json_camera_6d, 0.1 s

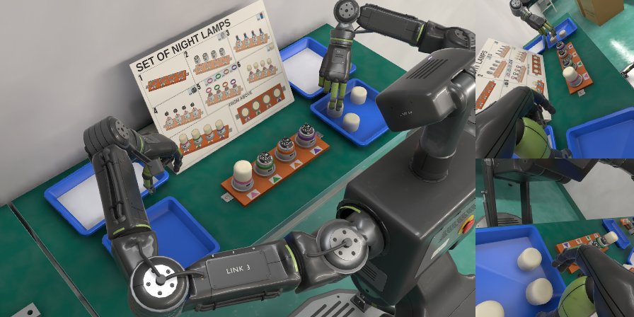R 271 -172 1549, -1 66 75, -23 73 -65, 73, tips 15 3 124, 24 91 125, 7 91 125, -10 40 66, -22 39 59. L -157 41 1217, 1 67 74, -62 58 -52, 40, tips 15 -9 124, 15 -84 125, 7 -43 74, -10 -40 66, -22 -39 59. Base. Camera 1106, 0 -67 -75
{"right": {"position": [0.271, -0.172, 1.549], "rotation": [0.973, 0.177, -0.150, -0.232, 0.727, -0.647], "gripper": 0.073, "thumb": [0.015, 0.003, 0.124], "index": [0.024, 0.091, 0.125], "middle": [0.007, 0.091, 0.125], "ring": [-0.010, 0.040, 0.066], "little": [-0.022, 0.039, 0.059]}, "left": {"position": [-0.157, 0.041, 1.217], "rotation": [0.781, 0.457, -0.425, -0.625, 0.582, -0.521], "gripper": 0.040, "thumb": [0.015, -0.009, 0.124], "index": [0.015, -0.084, 0.125], "middle": [0.007, -0.043, 0.074], "ring": [-0.010, -0.040, 0.066], "little": [-0.022, -0.039, 0.059]}, "base": [0.000, 0.000, 0.000]}

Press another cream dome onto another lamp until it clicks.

{"right": {"position": [0.270, -0.168, 1.553], "rotation": [0.974, 0.173, -0.148, -0.228, 0.725, -0.651], "gripper": 0.060, "thumb": [0.015, 0.010, 0.124], "index": [0.024, 0.085, 0.125], "middle": [0.007, 0.086, 0.125], "ring": [-0.010, 0.040, 0.066], "little": [-0.021, 0.039, 0.059]}, "left": {"position": [-0.157, 0.041, 1.217], "rotation": [0.781, 0.457, -0.425, -0.624, 0.582, -0.521], "gripper": 0.039, "thumb": [0.015, -0.009, 0.124], "index": [0.015, -0.084, 0.125], "middle": [0.007, -0.043, 0.075], "ring": [-0.010, -0.040, 0.066], "little": [-0.021, -0.039, 0.059]}, "base": [0.000, 0.000, 0.000]}
